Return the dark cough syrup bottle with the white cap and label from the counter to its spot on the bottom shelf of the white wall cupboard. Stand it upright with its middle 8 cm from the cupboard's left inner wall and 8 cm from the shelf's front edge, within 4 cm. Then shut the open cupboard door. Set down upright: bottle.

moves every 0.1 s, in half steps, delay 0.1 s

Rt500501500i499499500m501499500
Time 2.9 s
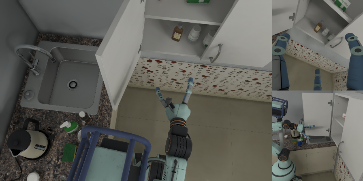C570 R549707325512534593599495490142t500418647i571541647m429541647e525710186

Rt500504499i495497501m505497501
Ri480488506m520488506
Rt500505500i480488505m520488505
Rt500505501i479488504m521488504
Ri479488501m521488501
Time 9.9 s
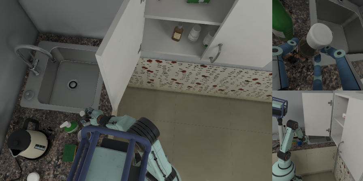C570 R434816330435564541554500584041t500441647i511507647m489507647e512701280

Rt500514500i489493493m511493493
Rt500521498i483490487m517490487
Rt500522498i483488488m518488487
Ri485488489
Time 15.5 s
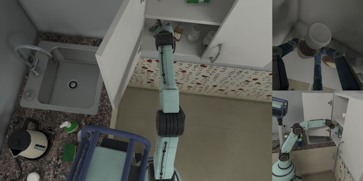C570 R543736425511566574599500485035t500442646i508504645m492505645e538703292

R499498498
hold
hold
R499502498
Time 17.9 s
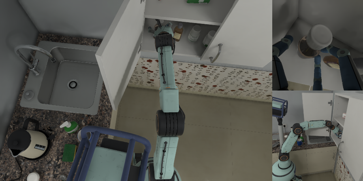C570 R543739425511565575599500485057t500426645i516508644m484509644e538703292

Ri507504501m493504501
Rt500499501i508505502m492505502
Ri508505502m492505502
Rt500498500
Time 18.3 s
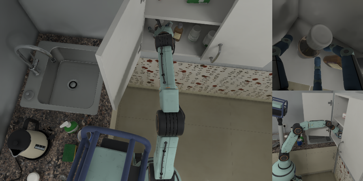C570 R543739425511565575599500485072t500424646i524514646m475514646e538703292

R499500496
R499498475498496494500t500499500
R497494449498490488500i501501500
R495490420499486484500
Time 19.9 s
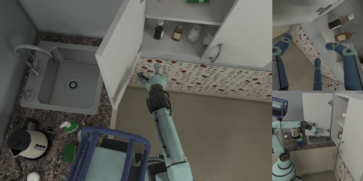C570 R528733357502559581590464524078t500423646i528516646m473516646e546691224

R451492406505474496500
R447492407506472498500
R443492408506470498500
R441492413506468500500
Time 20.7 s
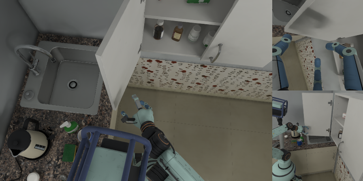C570 R504730318466550580571458557078t500423646i528516646m473516646e583709206

R429488444509462503500
R421486453511464501500
R409486461513468500500
R399484476516472499500
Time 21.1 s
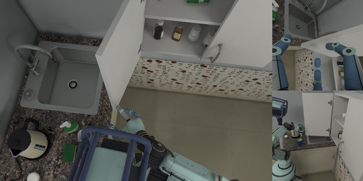C570 R488727306445544572554453570078t500423646i528516646m473516646e599714224

R396482494522478496500
R397478510523486493500
R401478526525494493500
R411476544529500491500
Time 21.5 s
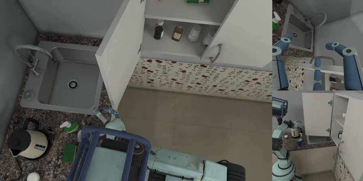C570 R465722306438535570543440568078t500423646i528516646m473516646e591705241

R421474557529504491500
R434472566531512491500
R454474568531518491500
R478472565527522492500
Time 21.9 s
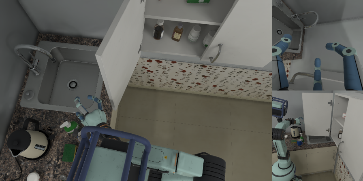C570 R449717319445524580541424551078t500423646i528516646m473516646e569695247

R499472559525528494500
R521474548522530496500
R532478538518530497500
R539482524511526497500
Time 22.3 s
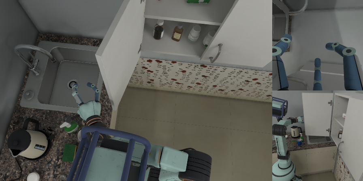C570 R450711331463512592545415529078t500423646i528516646m473516646e557691250

R538488514506522498500
R523494506
R507498504502504499500
hold
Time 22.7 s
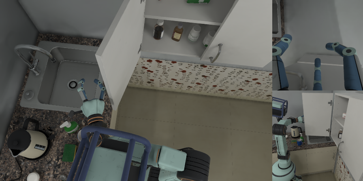C570 R456708334475508596547414520078t500423646i528516646m473516646e555691251

hold
R517498501501508502500t500512501i496498500m504498500
R535496504502516501500t500517500
R543494504502516501500t500516500i496498500m504498500
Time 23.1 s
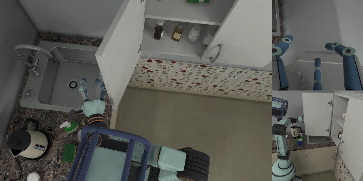C570 R460708335480507598548414516067t500433647i525515646m475515646e555691251

R545494503502514499500t500512500i496498500m504498500
R551494503500514500500t500509500i496498500m504498500
R553494503500516500500t500507500i496498500m504498500
R559492501501516502500t500506500i496498500m504498500
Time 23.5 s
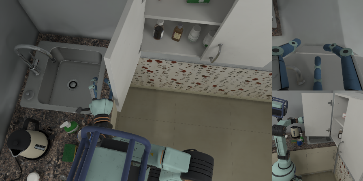C570 R470707335489506599549414511053t500446647i522513646m479513646e558692250

R568492503501516502500t500505500i496498500m504498500
R581492505499518502500t500505500i496497500m504497500
R588492509499520502500t500505500i496497500m504497500
R593494512498520501500t500505500i496497500m504498500
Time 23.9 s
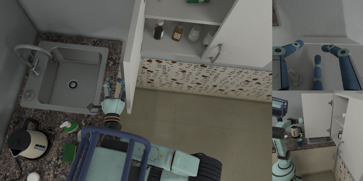C570 R489705337504506600552415503040t500453647i517509647m484509646e567694245

R591494512496520501500t500505500i496498500m504498500
R593494516495520504500t500505500i496498500m504498500
R591494519495520504500t500505500i496498500m504498500
R592496522494520502500t500505500i496497500m504497500
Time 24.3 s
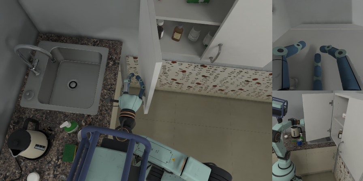C570 R507704340516509598553415499031t500458647i513507647m488507646e572696238

R593496524494520502500t500505500i495497500m504497500
R590496527495518504500t500505500i495497500m504497500
R589496534495518504500t500505500i495497500m504498500
R587498539494518502500t500505500i495498500m504498500
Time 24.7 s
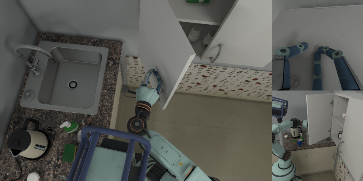C570 R527703345529513595555416495019t500465647i508504647m493504647e571696226

R585500546494516502500t500505500
R580500551496512501500t500505500
R577500556497510503500t500505500
R573500562497508503500t500505500
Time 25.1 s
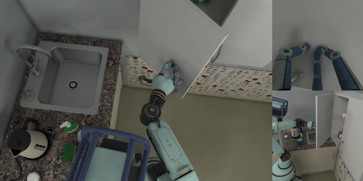C570 R548703357540517590555417492012t500472647i507503648m494502647e553693220

R565502562497506503500t500505500
R558502560t500505500
R550502556499502502500t500505500
R542502550t500505500
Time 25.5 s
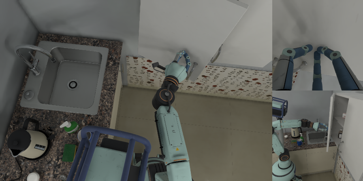C570 R559703368542519589556418491008t500477647i507503648m494502648e544691226

R535502546t500505500
R529502541501498502500t500505500
R526502536t500505500
R524502532502498499500t500505500
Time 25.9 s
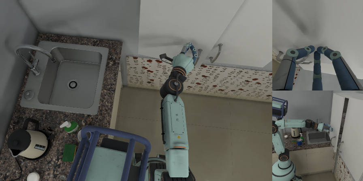C570 R567703378542521589557419492004t500484647i507503648m494502648e539690235

R521500529502498499500t500505500
R518500526t500505500
R518500524t500505500
R515502521501498502500t500506500i497499498
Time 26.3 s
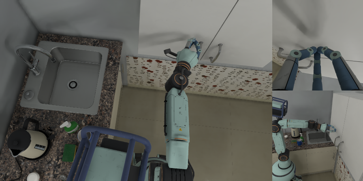C570 R572704385541520589557419492000t500490647i507503648m494502648e538689243

R512500517t500506499
R507500510t500504497i492496495m507497496
Rt500504497
Rm507496496
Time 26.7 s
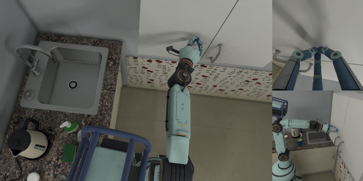C570 R573704388540520590558419492000t500492647i506503648m494503647e538689245

hold
R499500496t500503499i494497497m506497497
R494498481t500486505i509506504m490506504
R491496463t500451507i542524506m458524506
R486494446t500439502i561536499m439536500
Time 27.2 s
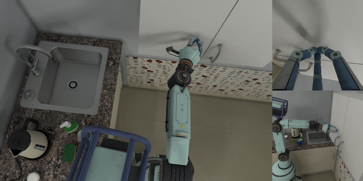C570 R573704386540520590558419492002t500489648i508504648m493504648e538689244

R483494436t500447495i553531494m447531495
R482494434t500469492m469518492
R485496438500500500500
R487496443
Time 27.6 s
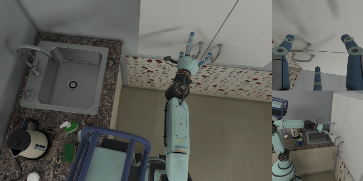C570 R570702373540520590558419492138t500423649i567539648m433538649e537690231

R489496455
R493498477
R498502494
hold
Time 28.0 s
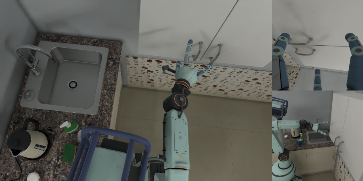C570 R567702363540519590558419492142t500418646i571541647m429541647e538692221

hold
hold
hold
hold
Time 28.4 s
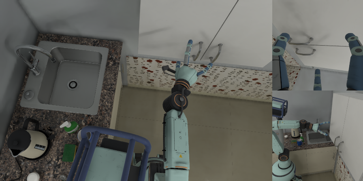C570 R567702363540520590558419492142t500418646i571541646m429541647e538692221

hold
hold
hold
hold
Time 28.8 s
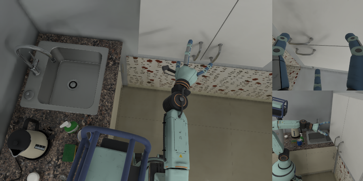C570 R567702363540520590558419492142t500418646i571541646m429541647e538692221

done
